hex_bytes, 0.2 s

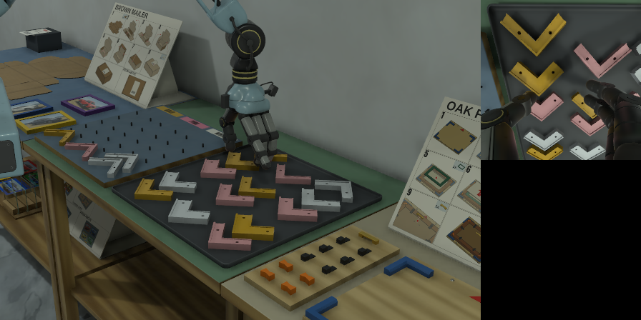R 13 625 1496, 0 100 -3, 59 -2 -80, 89, tips 0 -57 175, 30 54 178, 0 55 178, -30 124 157. Base. Camera 693, 0 40 92, 100 -1 0

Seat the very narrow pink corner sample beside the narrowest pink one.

9C194683B80A7D4C8A6A9800800800800800800800800800800800800800800800
